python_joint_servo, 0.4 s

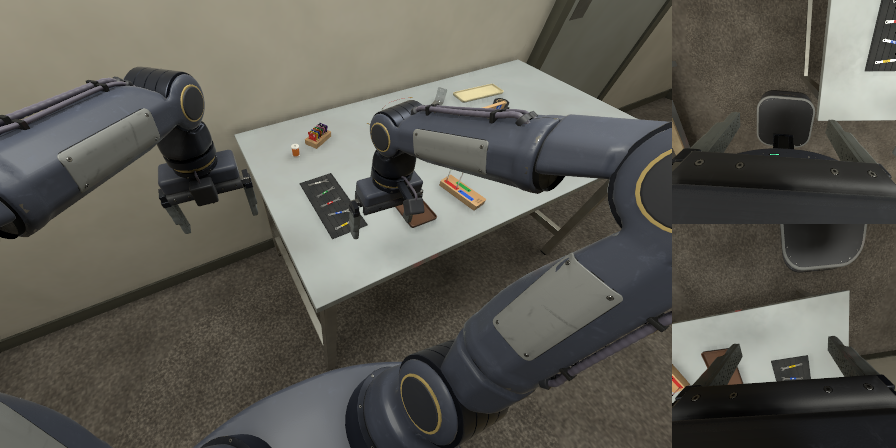R joints -1 4 3 111 -22 68 13, 368 -252 200, 0 0 -100, 0 100 0, 110. L joints -35 27 -4 82 -15 81 35, 443 46 265, 0 0 -100, 0 -100 0, 110. Torso joints 472. Base. Camera 42 -27 680, 58 -22 -78, -35 -94 0
right.servo_j([-0.017, 0.074, 0.057, 1.931, -0.381, 1.191, 0.226])
right.gripper.move(0.110)
left.servo_j([-0.604, 0.480, -0.071, 1.431, -0.269, 1.422, 0.604])
left.gripper.move(0.110)
torso.move(0.472)
base.move(0.000, 0.000, 0.000)

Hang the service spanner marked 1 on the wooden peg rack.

right.servo_j([-0.018, 0.074, 0.058, 1.932, -0.381, 1.191, 0.228])
left.servo_j([-0.603, 0.479, -0.071, 1.431, -0.269, 1.422, 0.603])
base.move(-0.018, -0.073, 0.127)
